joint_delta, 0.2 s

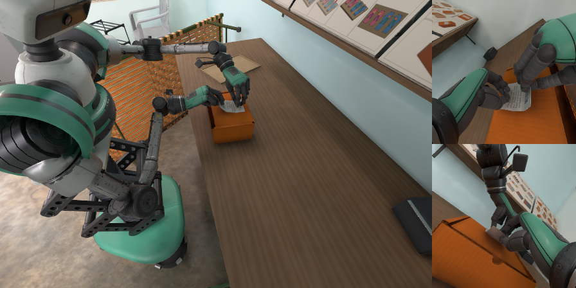R joints 28 9 -62 116 -60 -74 60, 502 49 911, 80 -8 -60, 60 3 80, 0, tips 15 46 123, 21 55 125, 7 54 125, -10 43 56, -22 42 51. L joints 73 41 -61 91 97 -53 -35, 575 45 898, 9 -27 -96, -33 90 -28, 2, tips 16 -41 123, 24 -57 125, 6 -57 125, -10 -40 66, -21 -39 60. Torso joints 194. Base. Camera 354 -552 1369, 13 65 -75, 97 -25 -4

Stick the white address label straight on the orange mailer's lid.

R501499501502503500497500t499523487i499483492m498486492r500500501l500500500 L493495496494498504494509t499509503i500500500m500501500l500500499 B500500500
